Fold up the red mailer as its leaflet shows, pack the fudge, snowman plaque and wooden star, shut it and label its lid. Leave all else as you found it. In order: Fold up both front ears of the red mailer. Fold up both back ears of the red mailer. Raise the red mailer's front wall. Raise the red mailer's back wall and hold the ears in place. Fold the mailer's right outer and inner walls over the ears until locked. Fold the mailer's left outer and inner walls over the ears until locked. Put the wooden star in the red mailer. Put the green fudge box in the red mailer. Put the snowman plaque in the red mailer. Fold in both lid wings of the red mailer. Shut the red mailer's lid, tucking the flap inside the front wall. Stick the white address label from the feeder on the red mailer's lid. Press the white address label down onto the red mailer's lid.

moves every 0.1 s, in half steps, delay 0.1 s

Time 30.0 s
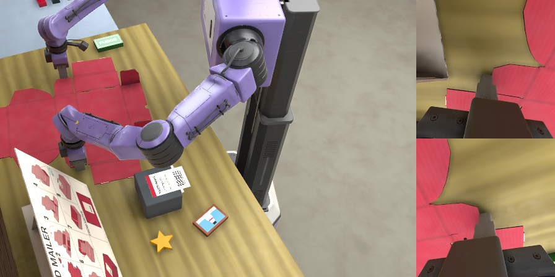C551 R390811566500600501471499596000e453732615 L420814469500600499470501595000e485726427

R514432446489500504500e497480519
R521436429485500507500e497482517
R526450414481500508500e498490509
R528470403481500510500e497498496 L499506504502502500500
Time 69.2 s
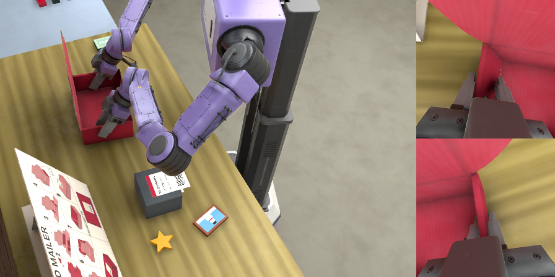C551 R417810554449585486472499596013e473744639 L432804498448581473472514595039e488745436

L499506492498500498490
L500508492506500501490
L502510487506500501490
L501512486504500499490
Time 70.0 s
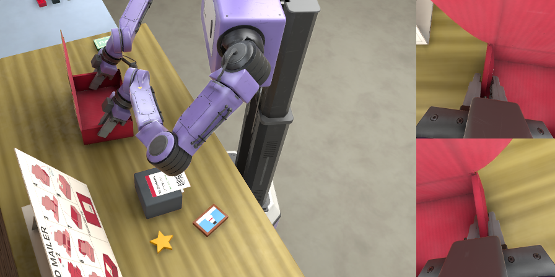C551 R417810554449585486472499596013e472744639 L433804497447581475472511595022e490743432

hold
L499516494506500501500
hold
hold
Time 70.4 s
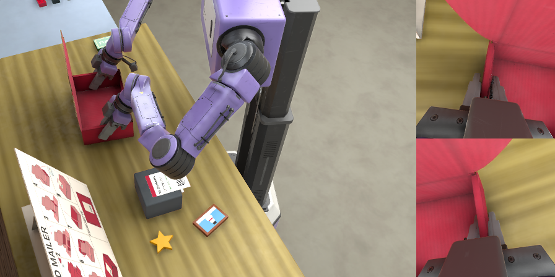C551 R417810554449585485472500596013e473744639 L433806497446582482472502596021e492742430

hold
R498504498500500500500 L498504498500500500500
hold
hold
hold
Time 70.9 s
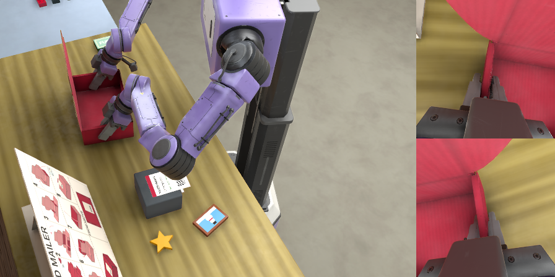C551 R416810554450585485471500596013e472744639 L433806496445582482472502596021e492742430

L500502500
hold
R502506502 L502504500502500500500
R504510501 L502508498504500501500
L502518498
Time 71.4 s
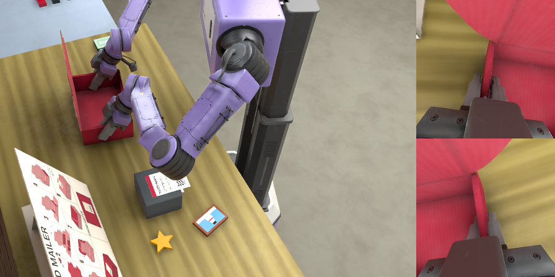C551 R417810554450585485471500596013e472744639 L433806496445582483472501596021e492742430

L502524498
L502524498
hold
L499514496
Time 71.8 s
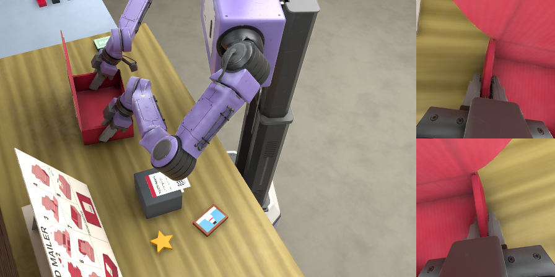C551 R417810554450585485472500596013e472744638 L433808497444582484472499596021e493742429

hold
L499508496
hold
L499506496498498498486
L499502496
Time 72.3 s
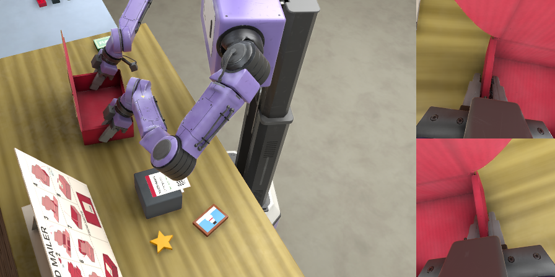C551 R417810554450586485472500596013e472744639 L433809497445582484472499596018e493742430

hold
L498504498498500500500
L498508498
L498514498
L498520498500500500507
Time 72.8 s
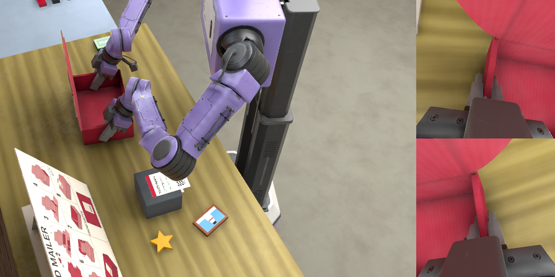C551 R417810554450586486472500596013e472744639 L433809496445582484472500596013e493742430

L500526498
L500534498
L500538500
L500540498
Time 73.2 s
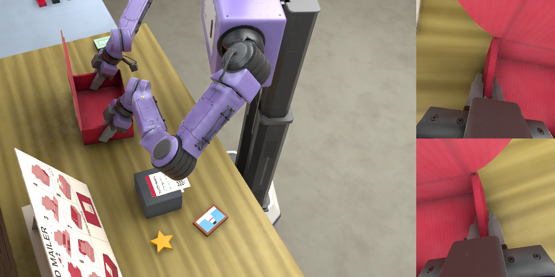C551 R417811554450586486472500596013e472744638 L433809496445582484472500596014e493742430

L500540498
L500540498498500502510
L498538498498500502508
L497536496
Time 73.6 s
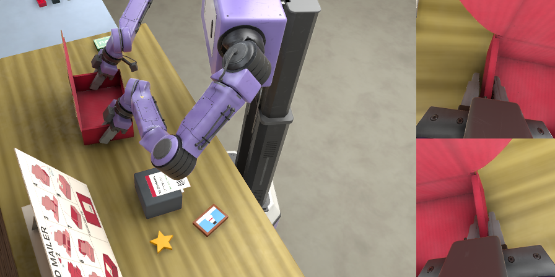C551 R417811554450586486472500596013e472744638 L433810496447583485472500596024e492742430

hold
L495524497
L495506495
L495496495e506508501
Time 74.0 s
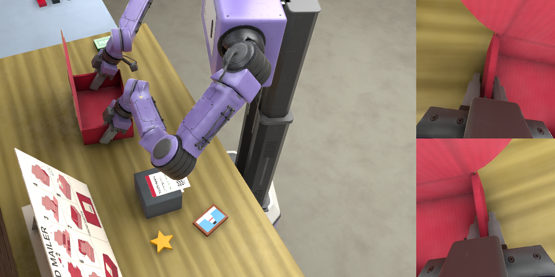C551 R417811554450586486472500596013e472744638 L434811497448584486472499596022e492742430

hold
L495498497
hold
hold
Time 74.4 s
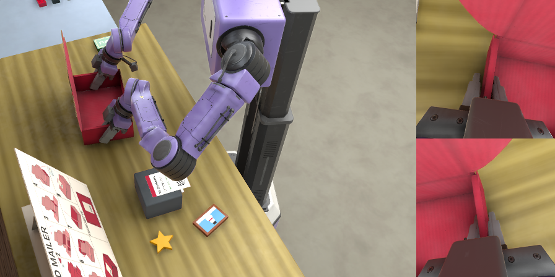C551 R417811554450586486472500596013e472744639 L433810496446583484472500596022e493743430

L498504500
L498504500500500502508
R498506500 L498496500
R500504498 L502488498
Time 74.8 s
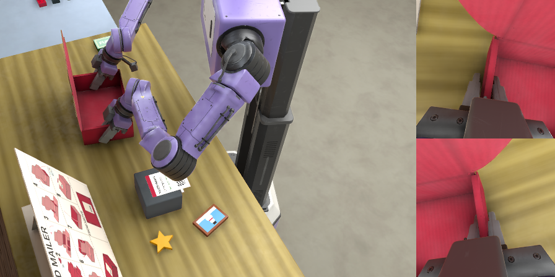C551 R417811554450586486472500596013e472744639 L433809496445582484472500596030e493743430

R513502483 L517484484501498496500
R528502464498496502500 L537484469504496489500
R543502445498494502500 L556488453505496483500
R551504437500494502500e498528466 L565492445506496480504
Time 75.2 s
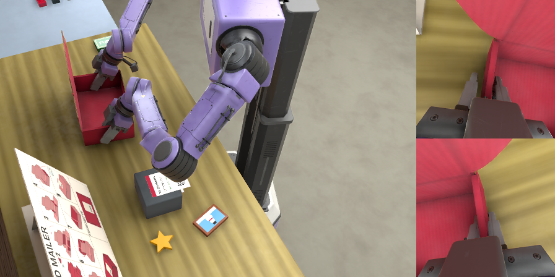C551 R419810552450585485471500596013e472745637 L436807494448584484471500596030e496740425

R552504433500494502500e499532462 L568492442506496478500
R553504435500494502500 L567494443506494478500
R553504435498494500500 L567492445506494478500
R553504435498494502500 L567492445506494478500
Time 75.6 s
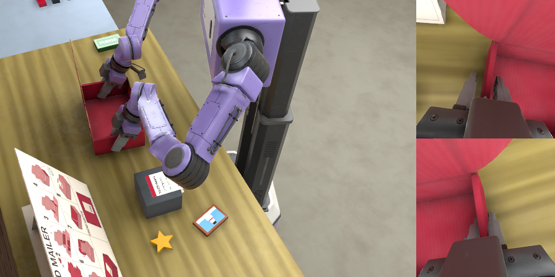C551 R427810542450585484468499595013e471750631 L447805485458590486468500595034e504734417

R553504435498494500500 L567492445506494478500
R549504438500494502500 L565490445506494480506
R538504454 L549478458505496485500
R521502474500498502521e505516481 L530460476e538470476
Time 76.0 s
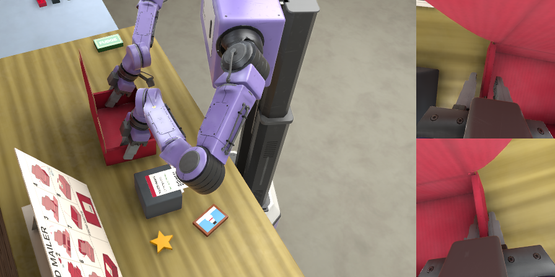C551 R435810532451585482465500594013e470753624 L457803476468594488465500594040e513727410

R508496490 L523430494
R502488498 L527408503501500496500
R507456503 L534418506504500487500
R515420505 L535446504509500474500
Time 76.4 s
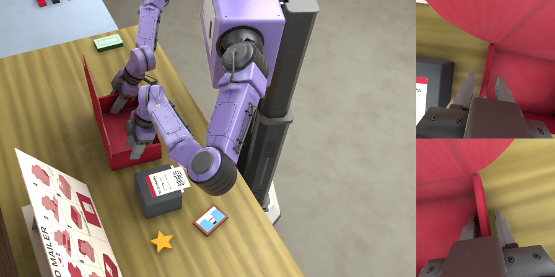C551 R437809530451585482464499593034e471754623 L462792474471595490465500594040e517722408

R527390511e491482518 L535476502513500463500
R532382518500500498500e494482520 L532490498516500456500
R549402542504500489500e499482529 L532494498516500454500
R562428561508502478500e505480538 L534494498516500454500
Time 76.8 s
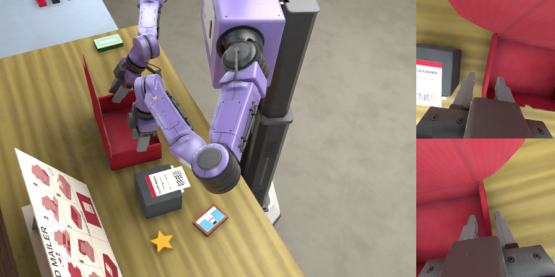C551 R441793531451585481464500593034e470751626 L467787474490599496465500594040e517719407

R558460558510502478500 L534494498516500454500
R538480538 L535494500516500456500
L526496499514500467500
hold
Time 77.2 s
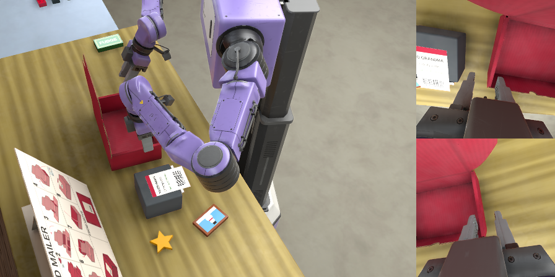C551 R449786539460590485465500594034e471749630 L472786474514599505465501594040e516717407

hold
hold
hold
hold
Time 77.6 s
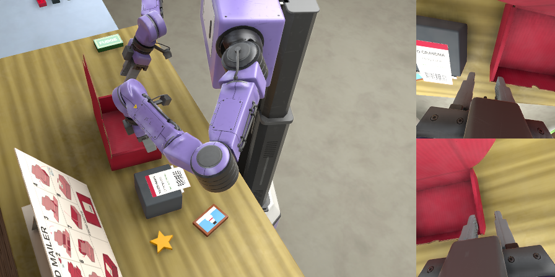C551 R449786539460591486465499594034e470749630 L474785474519598508465500594040e516717407

hold
hold
R500502502
hold
hold
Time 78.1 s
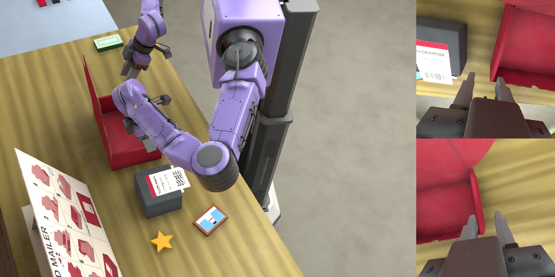C551 R449786540460591486465499594034e470749630 L474785474519598507465500594040e516717407

hold
hold
B497500503
B486500512
B471499527
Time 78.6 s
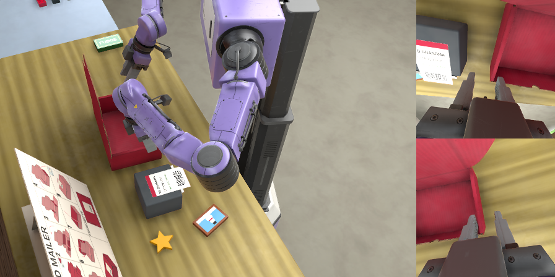C551 R450786539461591485464500593034e471749630 L475786474520598508464500593040e519717407

R508500499 B455498542
B445497551
L510500498 B440497554
L504502499500498500500 B442497552
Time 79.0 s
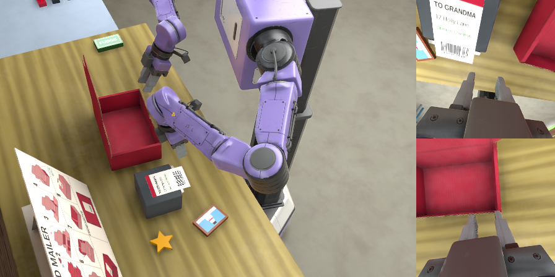C551 R472785530462591480452499588034e480749623 L505785469518598510452500588040e556717408

B449498545
B462499533
R494504501500500498500 L494502501 B479500518
hold
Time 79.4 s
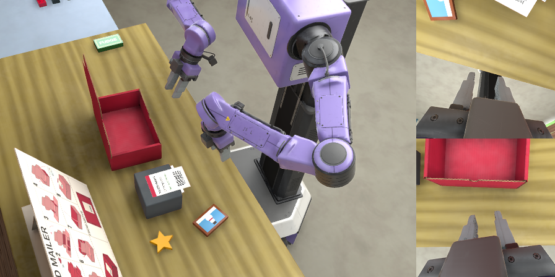C551 R490785526464590476444499583034e488749619 L529785468517598512443500582040e586717413

L490504500500502498500
R492506500
hold
hold
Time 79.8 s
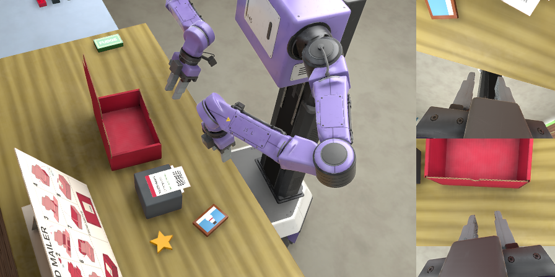C551 R488786526465591477444500583034e487749620 L527786468518598512444500583040e585717413

hold
hold
hold
hold
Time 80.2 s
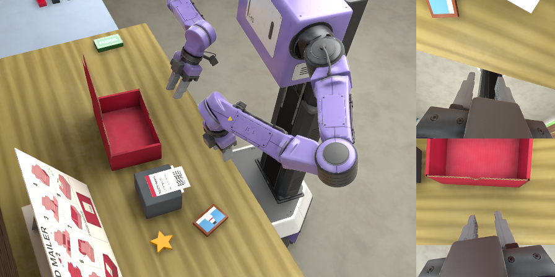C551 R488786526465591476444500583034e487749620 L528785468518598512444500583040e585717413

hold
R501502504502502498500 L497502494500500502505
R495502525506506489500 L475504464497500505500
R485502550510512480500 L450506428492498512506
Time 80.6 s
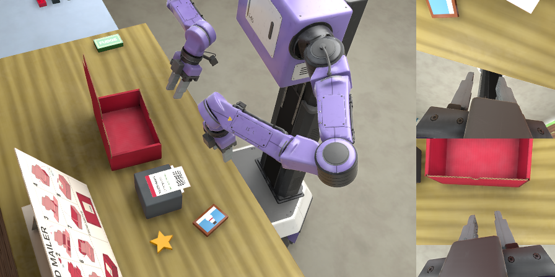C551 R489786526466591477444500583034e487749620 L528785468517598512444500583045e585717413

R481502571515518471500e497470547 L430508399488498514500
R478502579518522466500e497466551 L422508387487498517505
R481502581518522464500e499464551 L419508383487498519500
R481502581520522464500e499460549 L418508381487498519505
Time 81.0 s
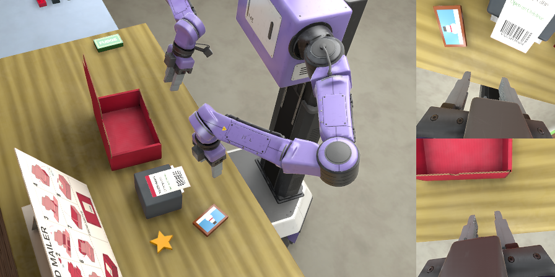C551 R486786537478597487452501588034e487745626 L517786453510599507443500582055e586716413

R481500581520522464500e499458549 L418510381487498519500
R480500577518520466500e502462544 L418510381485498519505
R484500558514516475500 L419514383485498519500
L419518383485498519505
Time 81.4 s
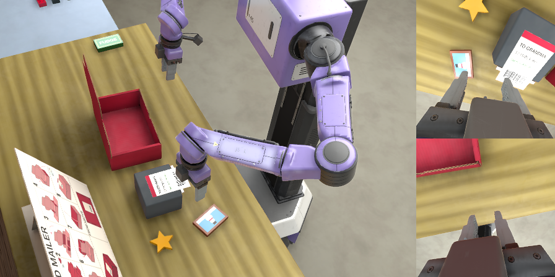C551 R483785549496600497462501593034e487739633 L504787435500600500442500582065e584716413

L419530385485498519500e471520506
L422544389486498521505e469528508
L427560392486498521500
L432566401487500519500
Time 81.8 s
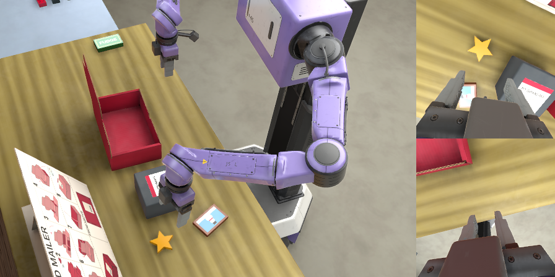C551 R482785552500600500465500594034e487737635 L492792417491599493441500581075e579719414

L450552430490500514500
L472532460
hold
hold
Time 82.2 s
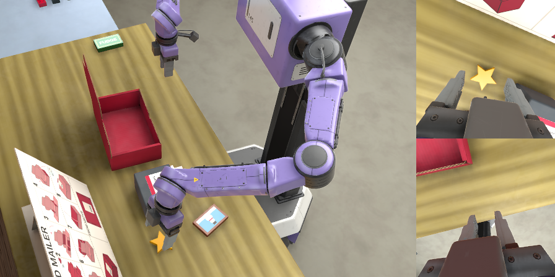C551 R482785552500600500465500594034e487737635 L484799406484598488441500581075e574723415

hold
hold
R500502500 L498536500
L496568501500500500488
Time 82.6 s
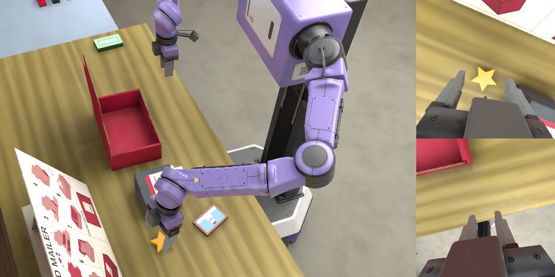C551 R482785552500600500465500594034e487737635 L484800406483598488441500581075e574723415

L496586503
L496578501
L498552500e490524510
L500528500
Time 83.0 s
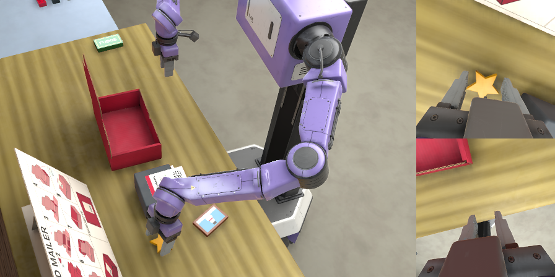C551 R482785552500600500465500594034e487737635 L484812406483598488441500581063e571727417

hold
hold
hold
hold
L500502500500500500497
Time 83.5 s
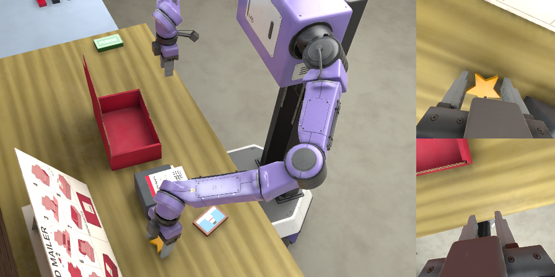C551 R482785552500600500465500594034e487737635 L484813406483598488441500581063e571729418

hold
L500502500500500500497
hold
L500502500500500500497
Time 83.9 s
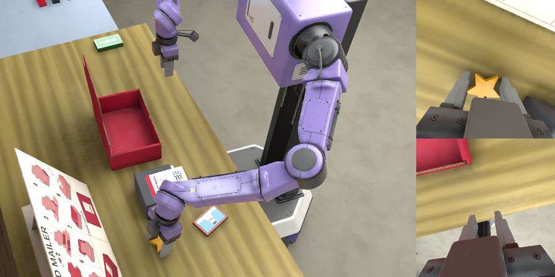C551 R482785552500600500465500594034e487737635 L484813406483598488441500581058e571729418

hold
L500502500500500500497
hold
L500502500500500500497
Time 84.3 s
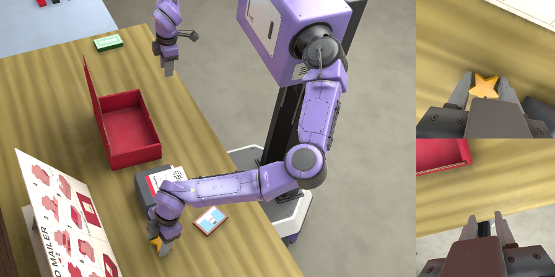C551 R482785552500600500465500594034e487737635 L484813406483598488441500581052e571729418

hold
L500502500500500500497
hold
L500502500500500500497
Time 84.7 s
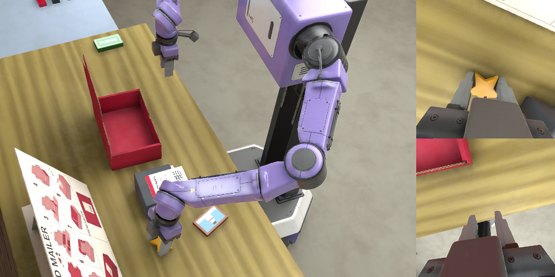C551 R482785552500600500465500594034e487737635 L484813406483598488441500581046e571729418

hold
L500502500500500500497
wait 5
R471508530498498502504 L500466500
R442516560497496505509 L498432502
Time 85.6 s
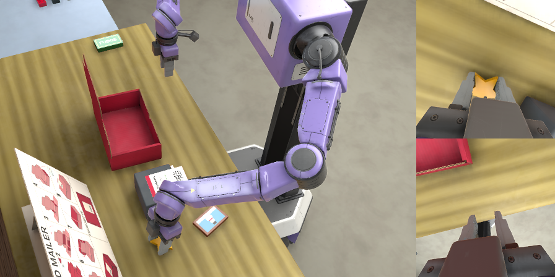C551 R482785552500600500465500594034e487737635 L484813406483598488441500581042e571729418

R415522587498496509500e541470578 L496394513
R407524599496496509504e547466577 L494382532500502500500
R405524599496496509500e546464571 L487392561500506500500
R402524598496496509505 L478414590500508500500
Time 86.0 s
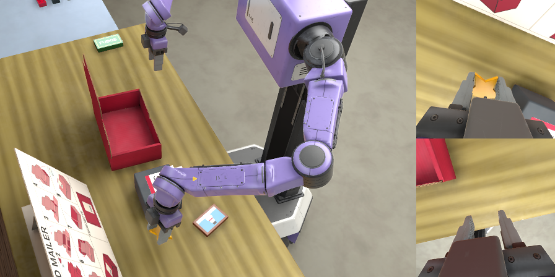C551 R468789566496600498463501593047e494732648 L483796409483598488442500581042e574722415

R402524598498496511500 L469446616500510498500
R402524598498496511504 L464470631500510498500e455502511
R403524600496496511500 L459486638500512500500e441516519
R402524598496494509505 L457496638500512500500e435520524
